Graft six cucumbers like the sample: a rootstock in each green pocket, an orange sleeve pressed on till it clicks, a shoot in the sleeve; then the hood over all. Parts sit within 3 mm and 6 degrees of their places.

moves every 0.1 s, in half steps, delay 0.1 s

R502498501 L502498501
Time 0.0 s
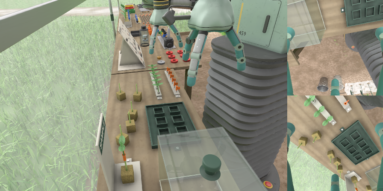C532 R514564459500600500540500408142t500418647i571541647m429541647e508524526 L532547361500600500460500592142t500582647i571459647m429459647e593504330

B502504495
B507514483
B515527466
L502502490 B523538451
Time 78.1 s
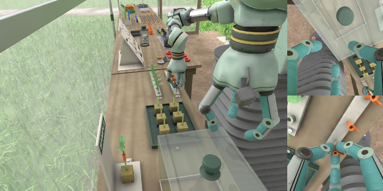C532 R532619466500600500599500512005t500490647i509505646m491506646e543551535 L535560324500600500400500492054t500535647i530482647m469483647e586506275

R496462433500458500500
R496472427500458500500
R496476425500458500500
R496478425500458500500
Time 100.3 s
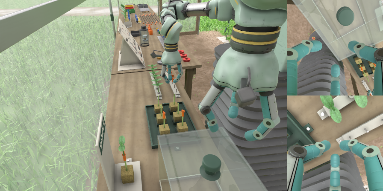C532 R524607461500600500586500552021t500482647i516509647m483510647e534540528 L535560324500600500400500492054t500535647i530482647m469483647e586505275

R527524611500542500500
R525524608500542500500
R524532598500542500500
R521544582500542500500
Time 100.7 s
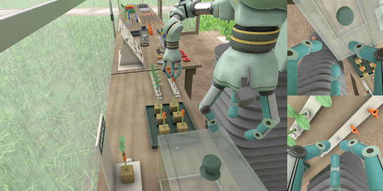C532 R528612479500600499595500530021t500482647i516509647m483510647e554542544 L535560324500600500400500492054t500535647i530482647m469483647e586505275

R515552557502534500500
R508550529
R501536508
R500520498500500500500
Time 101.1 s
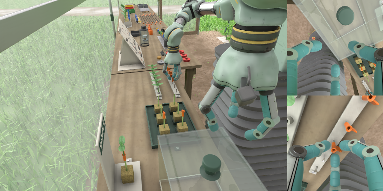C532 R531622491500600500600500508021t500482647i516509647m483510647e565543550 L535560324500600500400500492054t500535647i530482647m469483647e586505275

hold
L504498500
R504496500
hold
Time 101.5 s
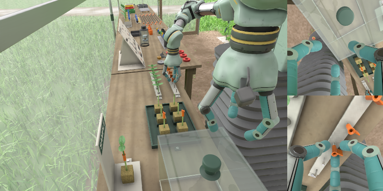C532 R531623491500600500600500509021t500482647i516509647m483510647e564545549 L535561324500600500400500492054t500535647i530482647m469483647e586505275

Rt500506500i496498500m505497500
R500496500
Ri496497500m505497500
R500496498t500506500i495497500m505497500
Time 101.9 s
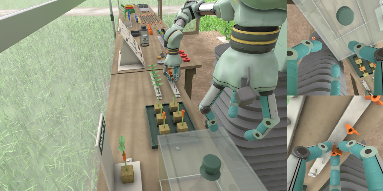C532 R531623491500600500600500509013t500486647i513508647m487507647e565544550 L535561324500600500400500492054t500535647i530482647m469483647e586505275

Rt500504500m505497500
Rt500500499i495497500m505497500
Ri495497500m502499499
Rt500505498i497498498m505497497
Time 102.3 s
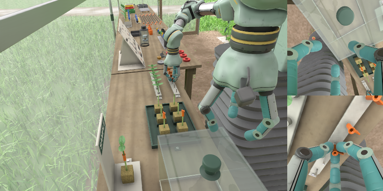C532 R531623491500600500600500509007t500488648i510505647m490506648e564544549 L535561324500600500400500492054t500535647i530482647m469483647e586505275

Rt500509497i494497496m507496495
Rt500508498i496498497m506496497
Rt500506498
Rm505496497
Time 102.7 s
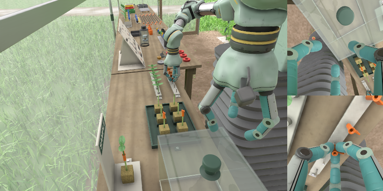C532 R531623491500600500600500509005t500489647i509504647m491506647e564544549 L535560324500600500400500492054t500535647i530482647m469483647e586505275

hold
R504496498
hold
hold
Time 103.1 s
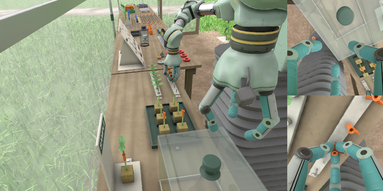C532 R531623491500600500600500509005t500489648i509504647m491506647e564544549 L535561324500600500400500492054t500535647i530482647m469483647e586505275

hold
R502484498t500506497i494498497m505495497
R502470496500496500500t500507497
R502454482500484500500i493498496
